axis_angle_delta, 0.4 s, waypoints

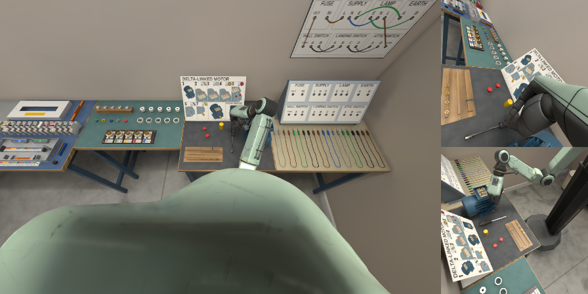R 612 98 214, 0 0 -100, 51 86 0, 0, tips 19 44 149, 22 68 151, 8 54 75, -13 51 68. Base. Camera 92 20 914, 46 15 -88, 31 -95 0

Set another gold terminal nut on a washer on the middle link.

position: 8.1 -9.1 2.7; rotation: 0.00 0.01 1.00 7.2; thumb: 0.2 1.0 -0.3; index: 0.2 -1.1 -0.4; middle: 0.0 0.0 0.0; ring: 0.0 -0.1 0.1
base: 0.0 0.0 0.0
